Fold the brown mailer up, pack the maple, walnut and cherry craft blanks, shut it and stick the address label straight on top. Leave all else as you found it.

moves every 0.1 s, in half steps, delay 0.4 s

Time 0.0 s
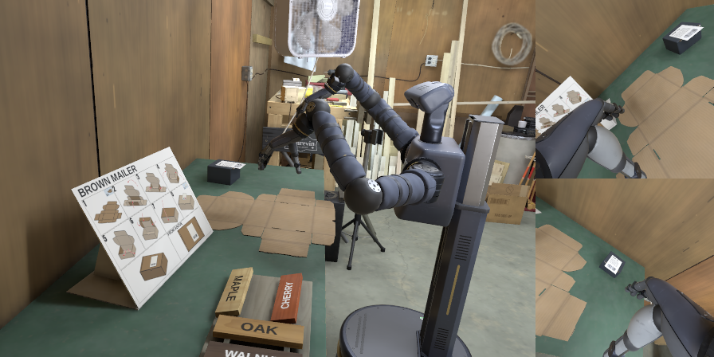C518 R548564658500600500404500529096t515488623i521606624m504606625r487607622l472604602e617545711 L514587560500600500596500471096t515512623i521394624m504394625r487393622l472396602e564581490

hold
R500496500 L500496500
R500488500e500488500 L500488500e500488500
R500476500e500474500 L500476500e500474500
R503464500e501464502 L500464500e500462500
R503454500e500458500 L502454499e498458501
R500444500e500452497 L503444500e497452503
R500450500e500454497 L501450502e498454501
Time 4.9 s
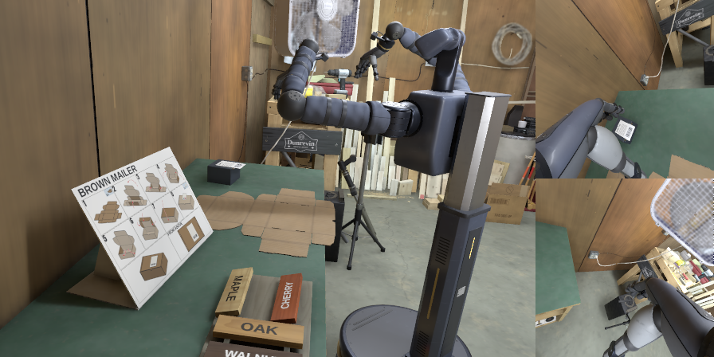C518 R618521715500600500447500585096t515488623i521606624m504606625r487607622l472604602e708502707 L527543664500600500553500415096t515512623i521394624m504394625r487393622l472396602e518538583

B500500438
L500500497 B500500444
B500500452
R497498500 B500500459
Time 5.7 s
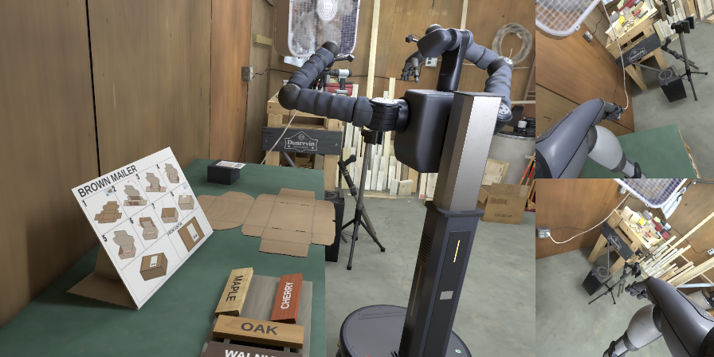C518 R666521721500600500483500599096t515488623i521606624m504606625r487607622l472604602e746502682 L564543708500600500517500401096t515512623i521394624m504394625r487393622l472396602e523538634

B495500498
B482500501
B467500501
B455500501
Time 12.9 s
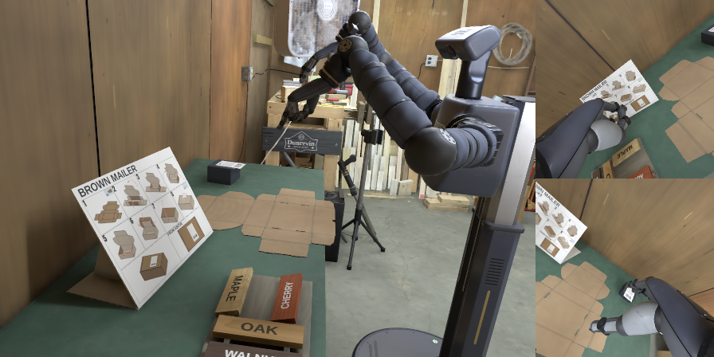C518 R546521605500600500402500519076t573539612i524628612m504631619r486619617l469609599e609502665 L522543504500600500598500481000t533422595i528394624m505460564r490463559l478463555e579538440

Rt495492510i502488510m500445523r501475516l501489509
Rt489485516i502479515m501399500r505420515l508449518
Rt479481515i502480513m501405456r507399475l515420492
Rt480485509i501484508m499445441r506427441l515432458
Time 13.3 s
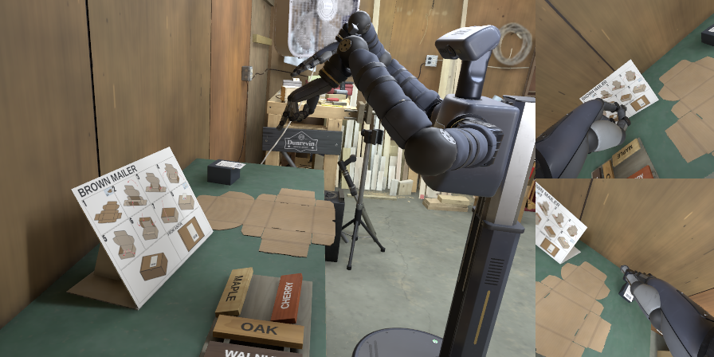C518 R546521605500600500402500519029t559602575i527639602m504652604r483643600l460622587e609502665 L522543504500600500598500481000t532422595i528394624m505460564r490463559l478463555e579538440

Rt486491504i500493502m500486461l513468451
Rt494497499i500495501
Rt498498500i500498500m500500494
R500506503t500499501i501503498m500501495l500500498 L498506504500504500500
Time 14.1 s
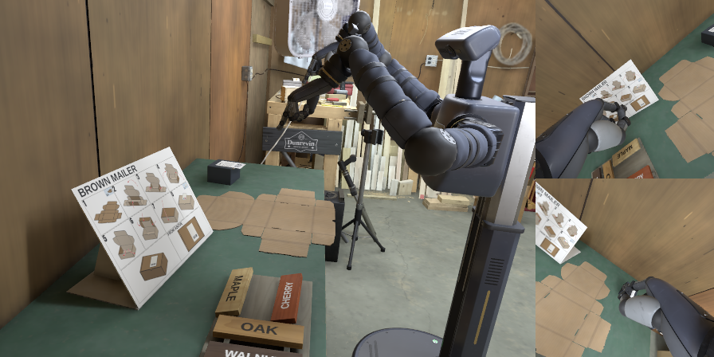C518 R546521605500600500402500519000t533579595i528604625m505539566r490538559l478537555e609502665 L522543504500600500598500481000t532422595i528394624m505460564r490463559l478463555e579538440

R484596530508496501500t500500499e505540527 L488570553495538497500
R485594529510496502500 L489570552495536497500
R485594529508496503500 L489570552496536495500
R484594530508496503500 L488572553496536495500
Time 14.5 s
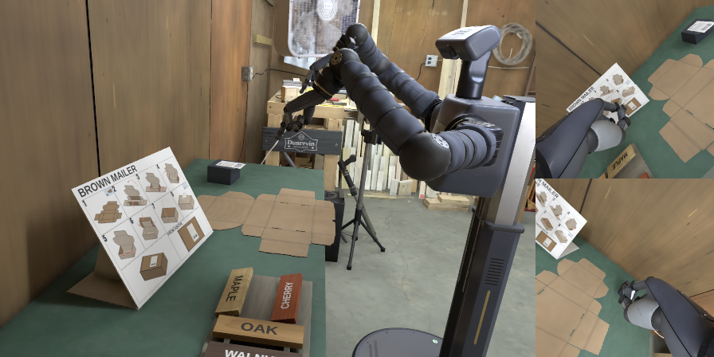C518 R543535610498600505401498517000t533578595i528605624m505540564r490538559l478537555e609511671 L521555513502600496592496461000t532422595i528394624m505460564r490463559l478463555e576543443

R484596530510496502500 L488572553495536497500e476526531
R485596531510496502500 L488572553495538497500e475522535
R485594529508496503500 L488570553495538497500
R485594529508498503500e502536511 L489570552495536497500
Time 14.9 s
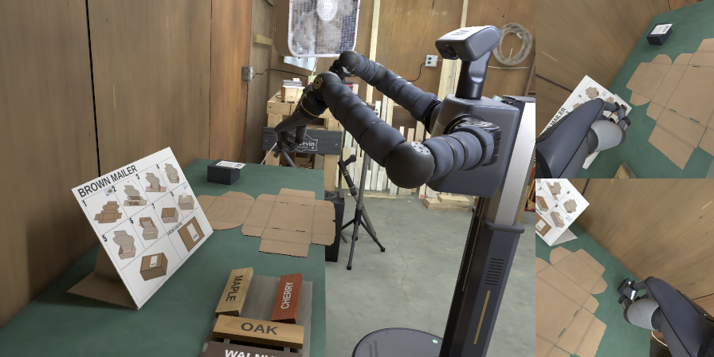C518 R540555616497599511401495514000t533578594i528606624m505540564r490538559l478537555e610520676 L518570524504600491578492438000t532422595i528394624m505460564r490463559l478463555e571550448

R484594530510496502500 L489570552496536495500
R484594530510496502500 L489570552496536495500
R485596531508496503500 L488572553495536497500
R485596531510496505500 L488570553495536497500
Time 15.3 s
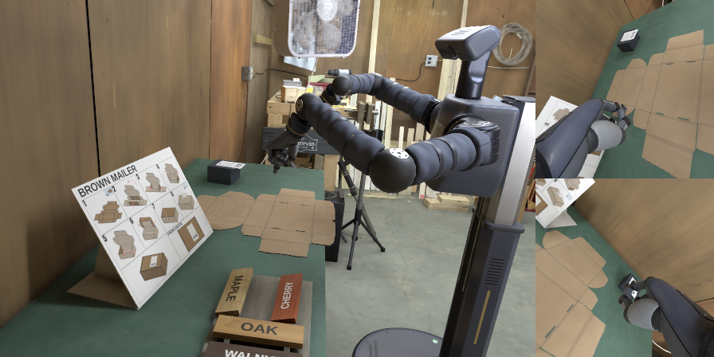C518 R536576623495598518401493510000t533578594i528606624m505540564r490538559l478537555e610529679 L515586535504599485557486419000t532422595i528394624m505460564r490463559l478463555e565555457

R485596531510496505500e496542501 L490570553495538497500
R484594527508496503500e493538498 L489570552495538497500
R484594527508496503500 L489572552495536497500
R485592529508496503500 L489570552496536498500
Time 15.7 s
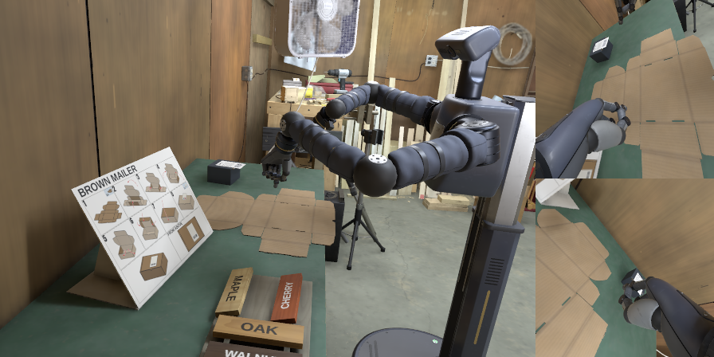C518 R533597630492597525401490507000t533578594i528606624m505540564r490538559l478537555e610539680 L513601546503598481533481407000t532422595i528394624m505460564r490463559l478463555e560562469

R488582526508498503500e491536492 L489564549496534498500e491518576
R491564521507498502500 L493556541496530498500e493510569
R495534510504498502500 L497532524499518498500
hold
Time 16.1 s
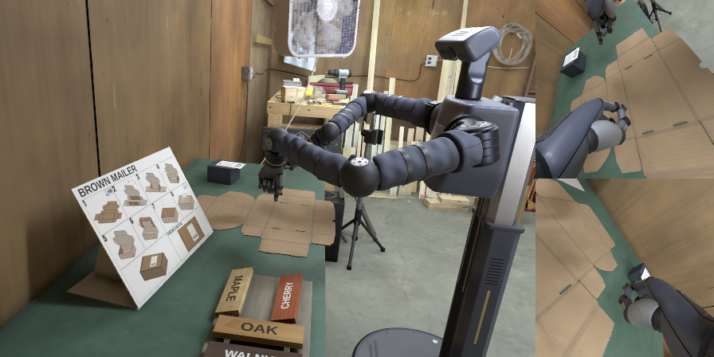C518 R529617636490595531401488503000t533578594i528606624m505540564r490538559l478537555e608548679 L510617557500597476505476403000t532422595i528394624m505460564r490463559l478463555e556568485

R502498499
R502498499 L500498497
hold
hold
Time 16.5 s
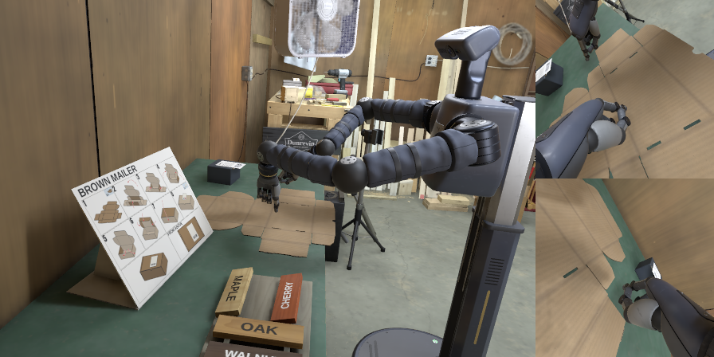C518 R527629640488593535401487501000t533578594i528606624m505540564r490538559l478537555e607552678 L508627565497597474488474404000t532422595i528394624m505460564r490463559l478463555e555569495

R499512498 L500508500
R500532497 L500522497
R500534497 L502528496500498500500
L500528497
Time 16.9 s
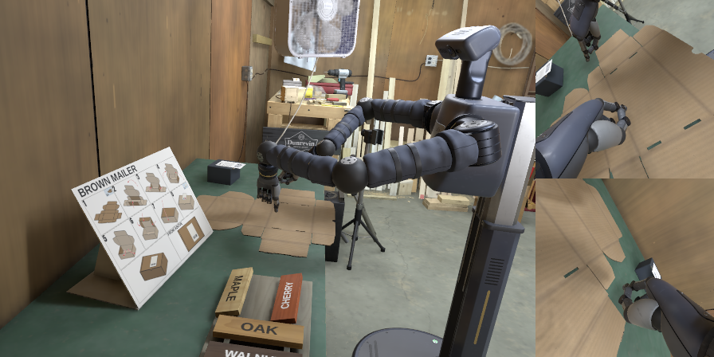C518 R527628640488593535401486501000t533578594i528606624m505540564r490538559l478537555e607552678 L509626564497597475488475404000t532422595i528394624m505460564r490463559l478463555e555569495

R499502498 L502526496
L505524493i500496497
L506534489i500495497
L504544489i501496496
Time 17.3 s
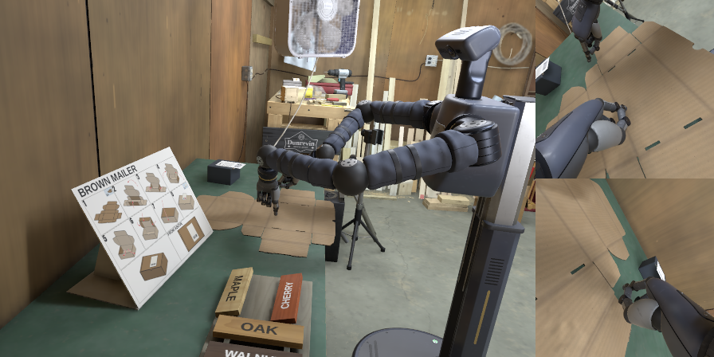C518 R527634640488593535401487501000t533578594i528606624m505540564r490538559l478537555e606555677 L509631564497597475489475404000t532422595i528394624m505460564r490463559l478463555e556572495

L501546486i502496496
L501546483i501497496
L501542486
L503538492i501502499
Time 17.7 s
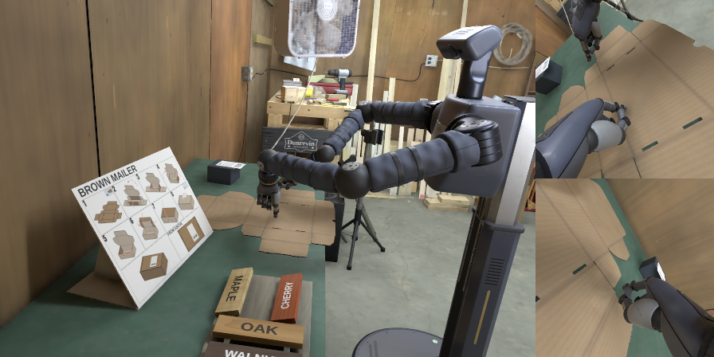C518 R528633639487593535401486501000t533578594i528606624m505540564r490538559l478537555e606555677 L509632563497598479489478403000t532422595i527392623m505460564r490463559l478463555e557573493

Li501504501
hold
Li501506504
hold
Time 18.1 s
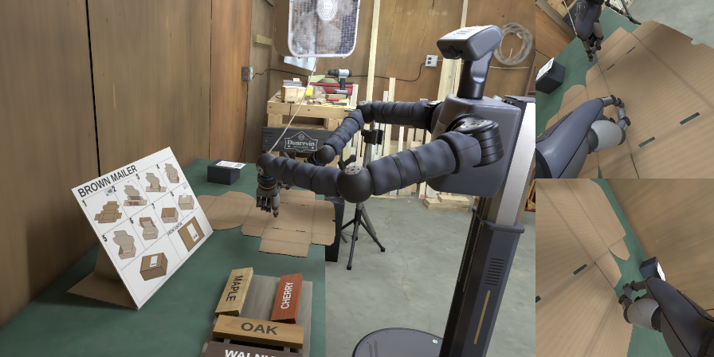C518 R528633639488593535401486501000t533578594i528606624m505540564r490538559l478537555e606555677 L508633561498598482489482402000t532422595i529384617m505460564r490463559l478463555e558575491

Li501507505
R493506504
Li501508505
hold
R494504502 Li502508504
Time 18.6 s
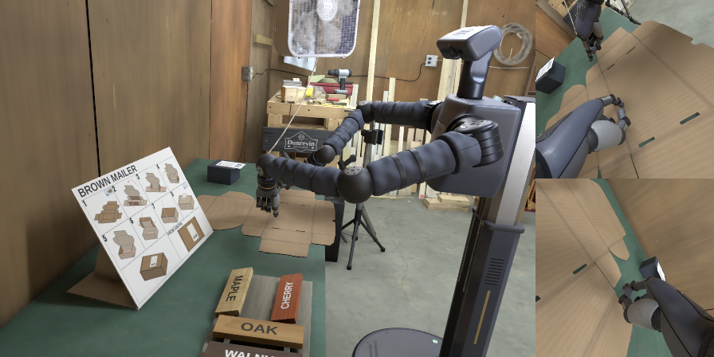C518 R528633640487593535401486501000t533578594i528606624m505540564r490538559l478537555e606555677 L508633562497598482489482402000t532422595i529385618m505460564r490463559l478463555e558575491

L505538493
Li502508504
Re504510502 Li501509504
R496502501e516532507 Li501510505
Re525550508 Li501513505
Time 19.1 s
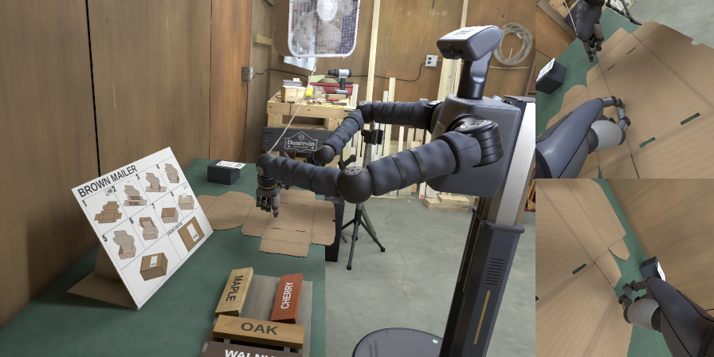C518 R527634640487593535401486501000t533578594i528606624m505540564r490538559l478537555e605555677 L508633562497598482490482402000t532422595i529386619m505460564r490463559l478463555e558575491

R496504501e525552505 Li500514505
Re524548503
Re524548500 Li500514504
Re526550499
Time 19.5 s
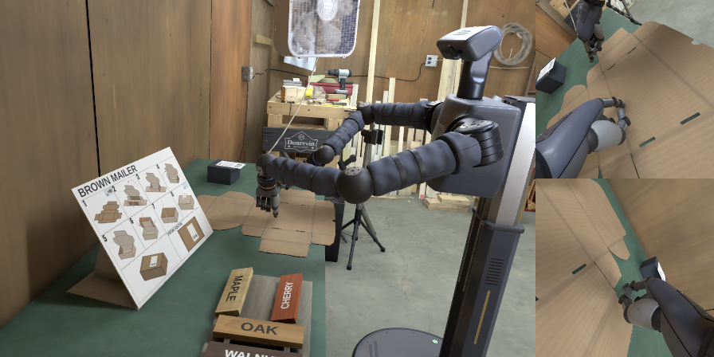C518 R527633640488593535401486501000t533578594i528606624m505540564r490538559l478537555e608561678 L508633561497598483490482402000t532422595i529386620m505460564r490463559l478463555e558575491

Re523548496
Re522548492
Re522550489 Li501514504
Re522550486
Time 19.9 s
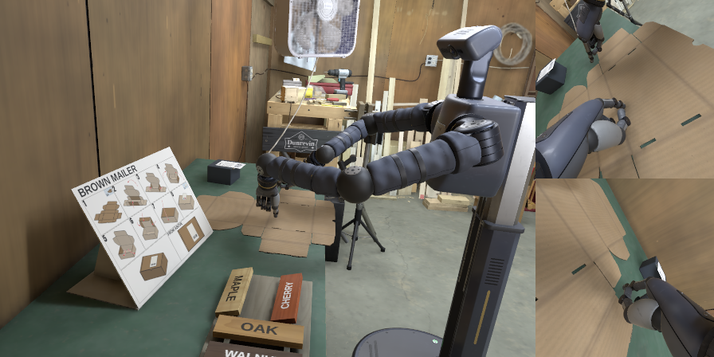C518 R527633640488593535401486501000t533578594i528606624m505540564r490538559l478537555e613572678 L508633562497598483490482402000t532422595i529388621m505460564r490463559l478463555e558575491

Re519544486
R496504501 Li501515505
hold
hold
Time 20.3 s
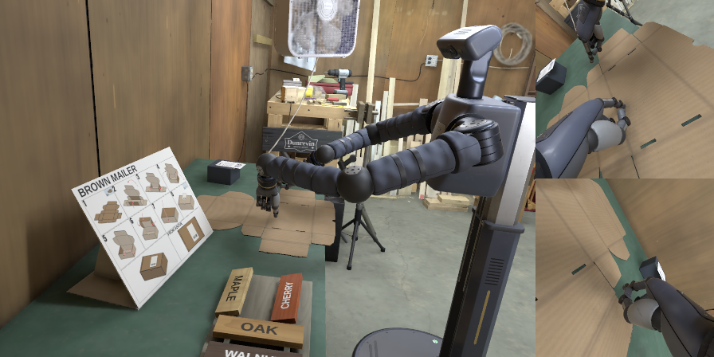C518 R527634640488593535401486501000t533578594i528606624m505540564r490538559l478537555e618582675 L508633562497598483490483402000t532422595i529388621m505460564r490463559l478463555e558575491

R496516501
R496528501
R496534501 Li500516504
R494532500
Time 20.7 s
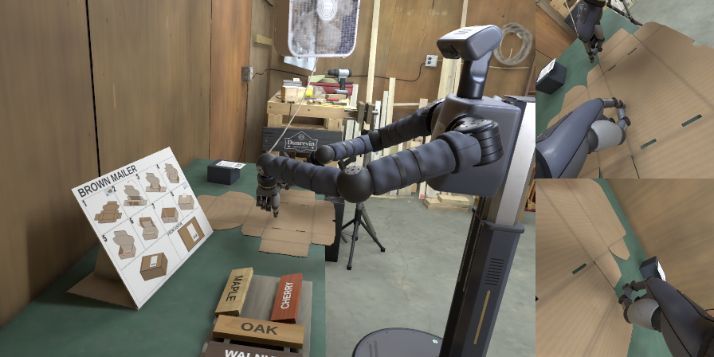C518 R527634640488593535401486501000t533578594i528606624m505540564r490538559l478537555e619585674 L508633562497598483490482402000t532422595i529388621m505460564r490463559l478463555e558575491

R497526490i502504498 Li500515504
R493524482497500497500i503504497 Li501517504
R493524485483498496500i504504497
R494526490470498496500i506503497 L501540486
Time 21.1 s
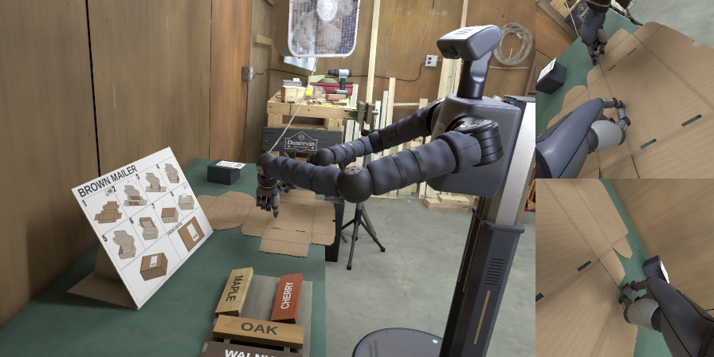C518 R527638640487593535401485501000t533578594i527606624m505540564r490538559l478537555e620587673 L508633562497598483490482402000t532422595i529389621m505460564r490463559l478463555e558575491

R496526495465498499500i505502497 Li501517505
R497524497462498499500i506497498
R497520497462498499500i506498498 Li501518505
R498516494462498499500i507499498
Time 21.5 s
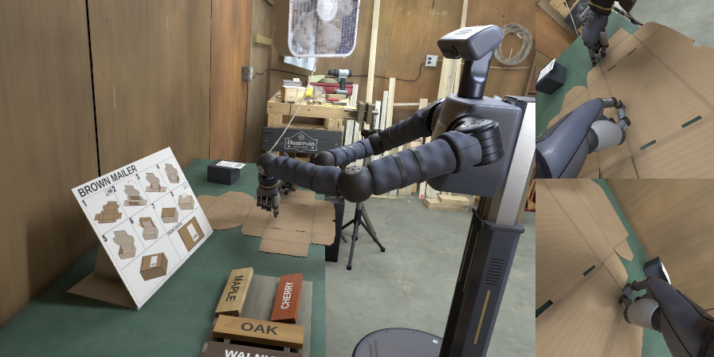C518 R526639637484595527402483503000t533578594i524610622m505540564r490538559l478537555e622588673 L509633563497598483490482402000t532422595i528389621m505460564r490463559l478463555e558575491

R496512493462498501500i507497499
R496508493462496501500i507496501 Li501518505
R497502490462496501500i507495502
R498498489463496503500i508495503
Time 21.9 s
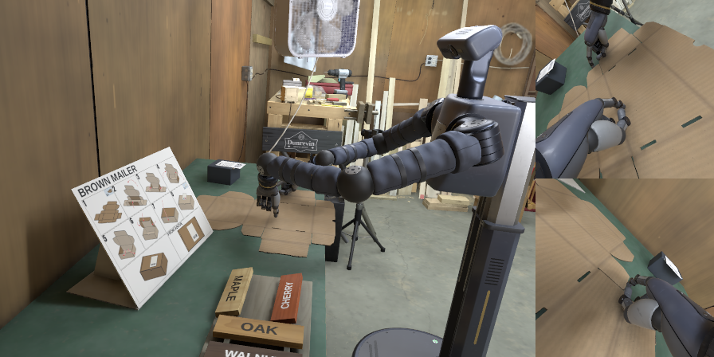C518 R526641637480598501402480507000t533578594i525614617m505540564r490538559l478537555e628588677 L509633563497598482490482402000t532422595i529389621m505460564r490463559l478463555e558575491

R498494489464496504500i508494503 L504540486
R497490487467496505500i509494503
R495488485474496504500i508494503
R496484483483496502500i507494503
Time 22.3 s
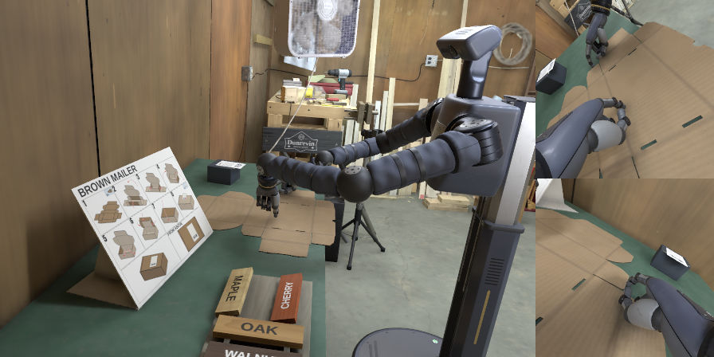C518 R526641636478594474403481513000t533578594i527614617m505540564r490538559l478537555e632587679 L508633563497598482490482402000t532422595i529390621m505460564r490463559l478463555e558574491

R493474482493496501500i504495502
R490468479501494502500i501495502
R486470481508482503500i499496502e475472508
R483478483512472505500i499499502e467458510
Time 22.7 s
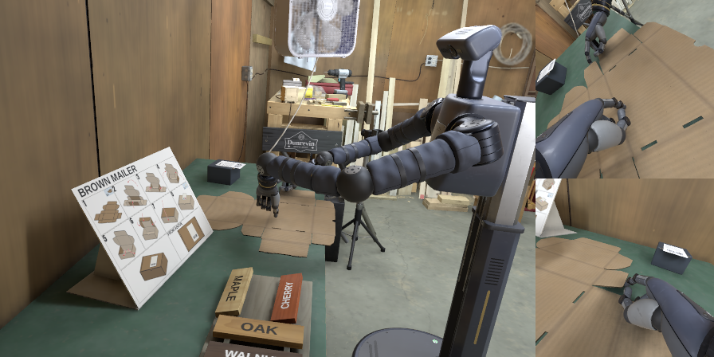C518 R526638634475586455403480517000t533578594i533610620m505540564r490538559l478537555e634585681 L509633563497598483490482402000t532422595i529390621m505460564r490463559l478463555e558574491

R478486490514468507500i498501501e464456507
R478492490514466507500i498502500e460464500
R478494490515466505500i498500500e464476494
R478496487515466505500e470492489
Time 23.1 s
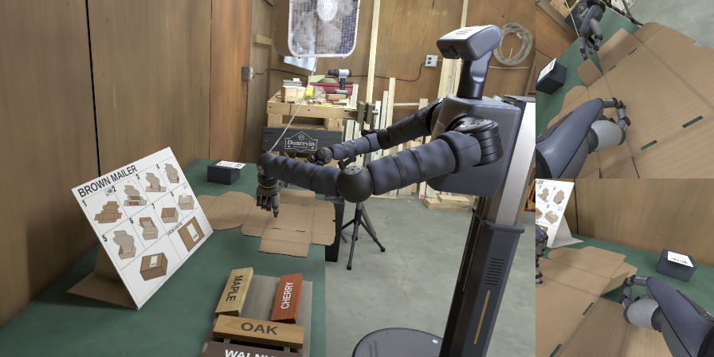C518 R524632630477586455403478508000t533578594i534604622m505540564r490538559l478537555e629580682 L509633563497598483490482402000t532422595i529390621m505460564r490463559l478463555e558575491

R480498486517466504500i499501500
R480500483517466504500i499502499
R478500484515466503500i499503499
R478502484515466503500i499503499
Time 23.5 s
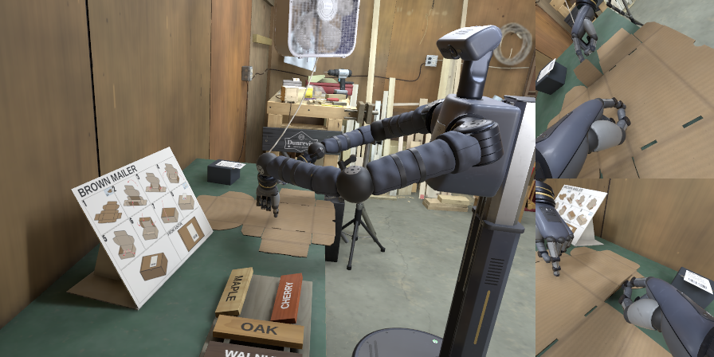C518 R521629628483590459405474482000t533578594i531605623m505540564r490538559l478537555e622574681 L508633563497598482490482402000t532422595i529390621m505460564r490463559l478463555e558575491

R477504483517466504500i499505498
R476510481515466505500
R475516480515468505500i500505498
R475520480515468505500i501504498
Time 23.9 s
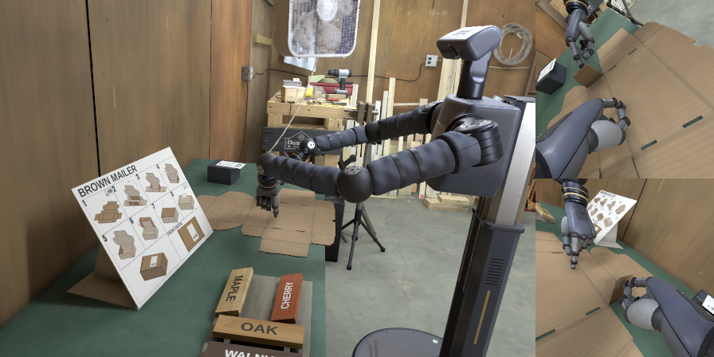C518 R518629625490594467414475456000t533578594i529606623m505540564r490538559l478537555e615576677 L508633563497598483490482402000t532422595i529390621m505460564r490463559l478463555e558575491

R477528480515470503500
R479534481513474502500i501502499
R485524489508484501500 Li500518505
R492510497
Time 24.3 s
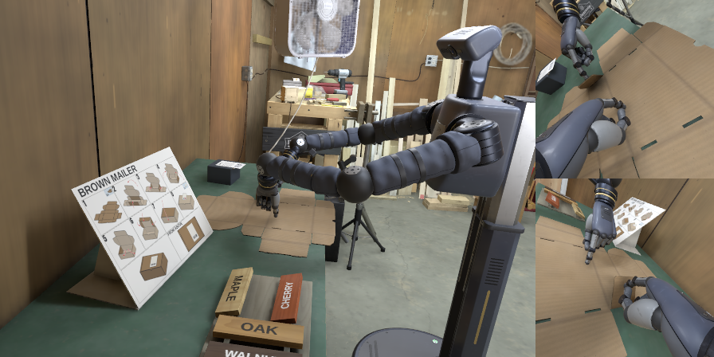C518 R513631621493597476429478433000t533578594i528610621m505540564r490538559l478537555e606578669 L508633563497598483490482402000t532422595i529390621m505460564r490463559l478463555e558575491

Ri501499500
Ri501499501
hold
R497506500500500500500i500498501 Li500517504
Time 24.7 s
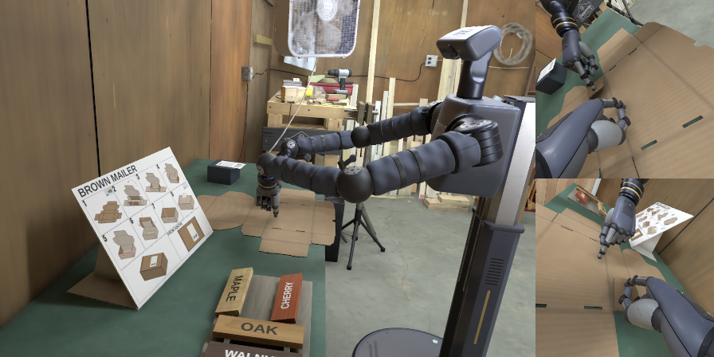C518 R511635618495598482441482421000t533578594i529613620m505540564r490538559l478537555e600579663 L508633563497598483490482402000t532422595i529390621m505460564r490463559l478463555e558575491

hold
hold
Ri500498501
R494490508504498499500
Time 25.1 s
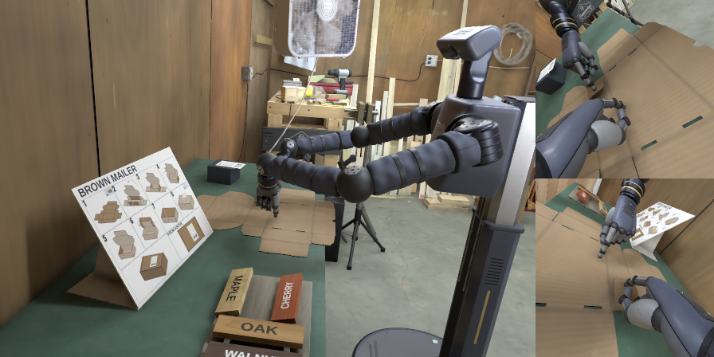C518 R511635618495598482441482422000t533578594i530612621m505540564r490538559l478537555e601579663 L509633563497598483490482402000t532422595i529390622m505460564r490463559l478463555e558575491

R495466522509496498500i499497501e497468515
R497448537511494498500e498456523
R499444548513492500500
R499444551511492498500i500501500
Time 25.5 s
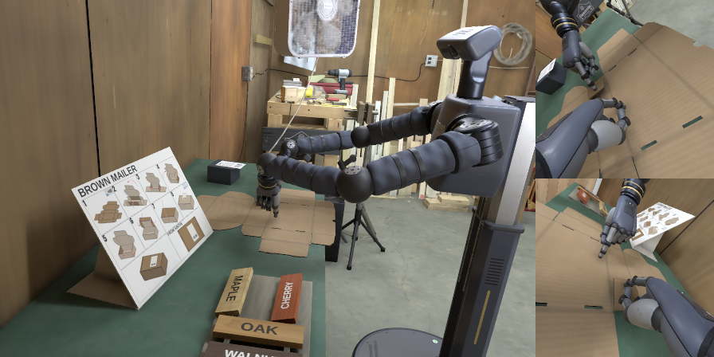C518 R511635619495598483441483421000t533578594i529611621m505540564r490538559l478537555e600579664 L509633563497598483490482402000t532422595i529390621m505460564r490463559l478463555e558575491

R500442552509496498500
R516450537509498498500
R543468513507502496500
R569484494506504495500
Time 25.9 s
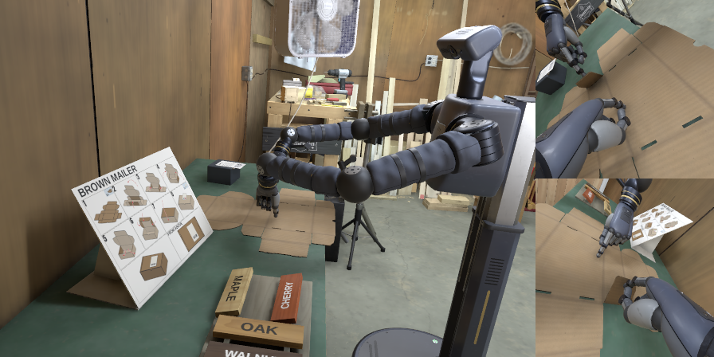C518 R511622629495600491445490417000t533578594i528609622m505540564r490538559l478537555e601570668 L509633563497598483490482402000t532422595i529390621m505460564r490463559l478463555e558575491

R585492485508506493500e563480552
R590500476506506495500e565480547
R589512466502506496500e562490539
R588522458500506497500e561498532
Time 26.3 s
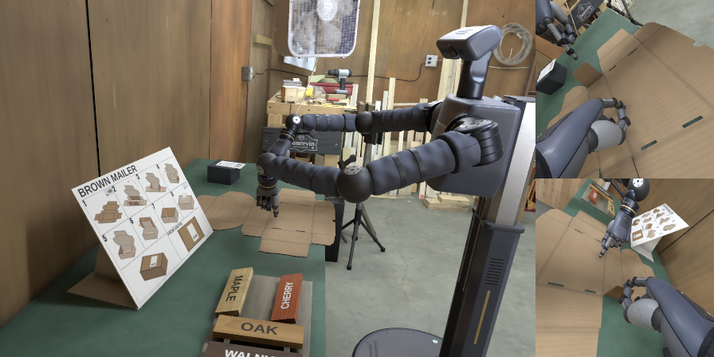C518 R521614633497600497444496417000t533578594i529610622m505540564r490538559l478537555e608565677 L509633563497598483490482402000t532422595i529390621m505460564r490463559l478463555e558575491

R584526457499506498500e556500525
R582530451500506503500e548500519
R577532442503508510500
R567532434507508518500
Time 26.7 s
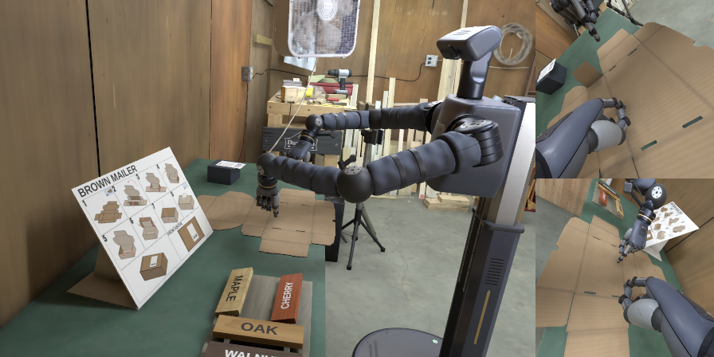C518 R541615626499600500440500420000t533578594i529610622m505540564r490538559l478537555e622563685 L509633563498598483490482402000t532422595i529390621m505460564r490463559l478463555e558575491

R555532429508506525500
R548532427508506530500
R544532425509506532500
R541530425510506533500
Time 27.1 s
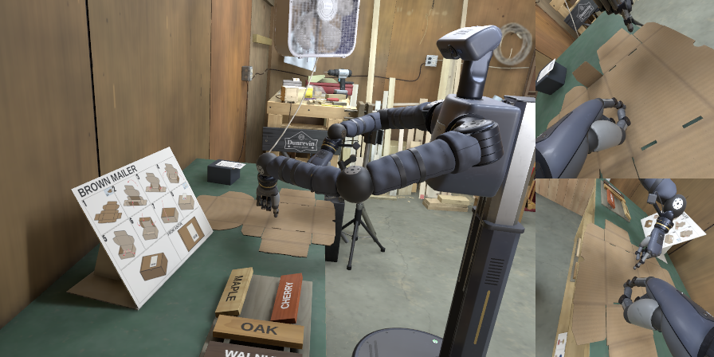C518 R558621614491600504436497423000t533578594i529610622m505540564r490538559l478537555e631564689 L509633563497598483490482402000t532422595i529390621m505460564r490463559l478463555e558575491

R538530428510508533500
R536530432509508532500
R534528439509506529500
R528530450507504523500
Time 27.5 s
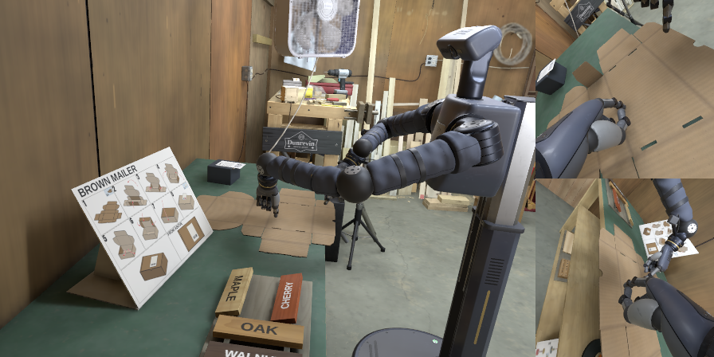C518 R569628599469594511435487425000t533578594i529610622m505540564r490538559l478537555e632578684 L509633563497598483490482402000t532422595i529390621m505460564r490463559l478463555e558575491

R518538466504502517500 Li501516504
R507542484
R499538496
R493534501501502504500
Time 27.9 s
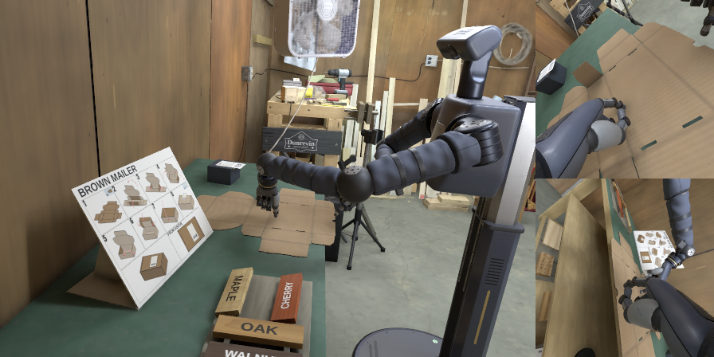C518 R576633585451585518435478428000t533578594i529610622m505540564r490538559l478537555e635597673 L509633563497598483490482402000t532422595i529390621m505460564r490463559l478463555e558575491

R487536500502502511500
R483534502503500513500e508508493
R480524504502498509500
R477512504
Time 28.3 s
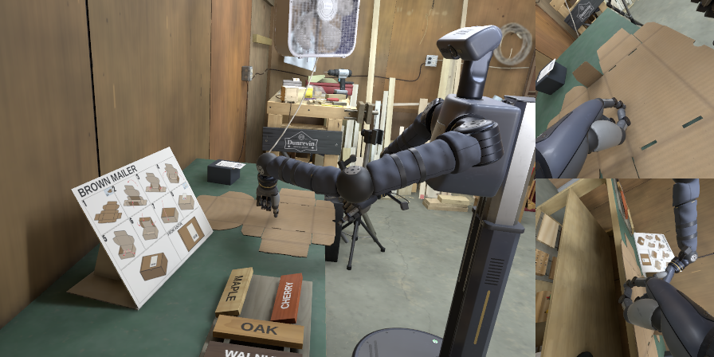C518 R577641583447582520435475428000t533578594i529610622m505540564r490538559l478537555e638601670 L509633563497598483490482402000t532422595i529390621m505460564r490463559l478463555e558575491

R476504502498500501500
R479496503
R486488502500500497500
R490482501500500494500i500501499
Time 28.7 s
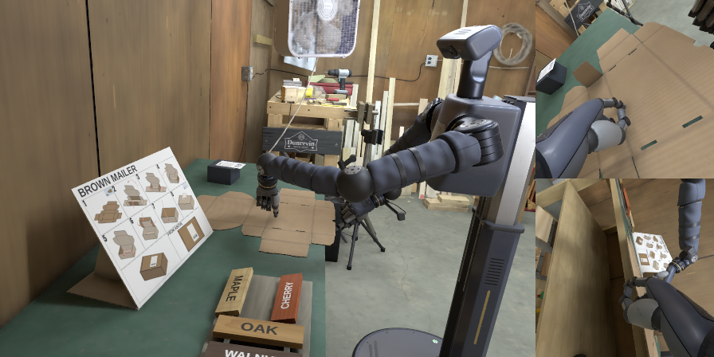C518 R574646584441578521437472427000t533578594i529610622m505540564r490538559l478537555e639602669 L509633563497598483490482402000t532422595i529390621m505460564r490463559l478463555e558574491

R490480501 Li501517504
R490478501499502496500
R490476501498502491500i498504499
R490474501497500490500i498504498
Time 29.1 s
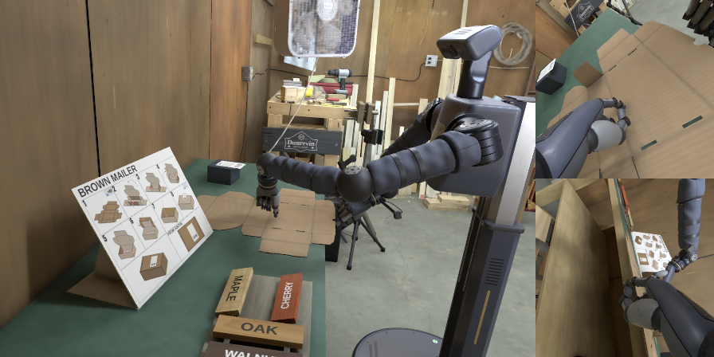C518 R572643584442579520437472427000t533578594i530608622m505540564r490538559l478537555e637601669 L509633563497598483490482402000t532422595i529390621m505460564r490463559l478463555e558574491

R493476501498500491500i497505498
R489472502498500489500i497505498
R480464504497496484500 L504542483480504501500
R467458507500488484500i497505498 Li500517505
